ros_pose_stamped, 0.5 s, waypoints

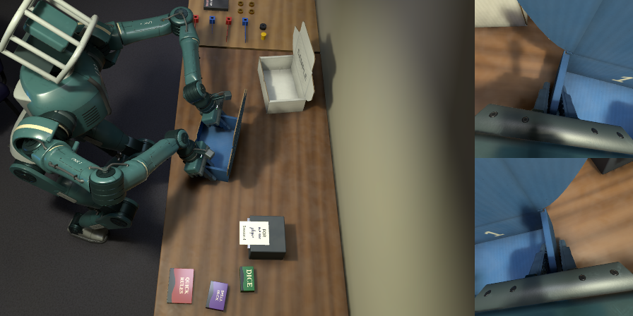R 540 -108 31, 56 -1 -83, -2 -100 0, 22. L 547 114 24, 55 8 -83, 4 -100 -7, 18. Base. Camera 679 -853 1374, -4 52 -85, 98 18 6
right_pose: {position: {x: 0.5399, y: -0.1081, z: 0.0310}, orientation: {x: 0.955, y: -0.008, z: 0.295, w: 0.001}}
right_gripper: {position: 0.0223}
left_pose: {position: {x: 0.5467, y: 0.1138, z: 0.0237}, orientation: {x: -0.956, y: -0.009, z: -0.290, w: 0.041}}
left_gripper: {position: 0.0180}
base: {forward: 0.0000, left: 0.0000, turn_left: 0.000}

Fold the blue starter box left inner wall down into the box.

right_pose: {position: {x: 0.5414, y: -0.1079, z: 0.0296}, orientation: {x: 0.956, y: -0.008, z: 0.294, w: 0.002}}
left_pose: {position: {x: 0.5468, y: 0.1158, z: 0.0033}, orientation: {x: -0.954, y: -0.008, z: -0.295, w: 0.046}}
base: {forward: 0.0003, left: 0.0001, turn_left: 0.000}
